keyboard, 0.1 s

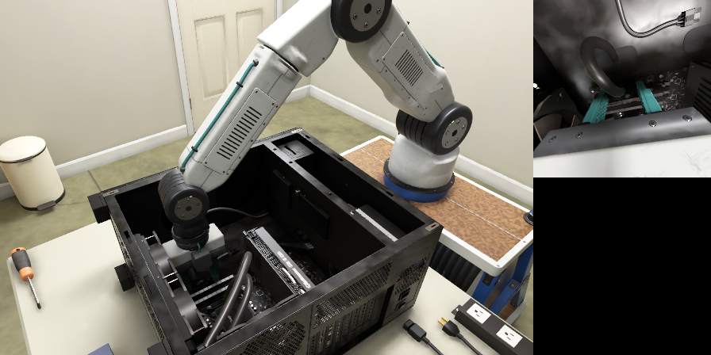R -141 649 504, 5 100 -7, 85 0 53, 50. Camera 721, 0 60 80, 100 1 0

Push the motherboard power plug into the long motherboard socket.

> s1 x10
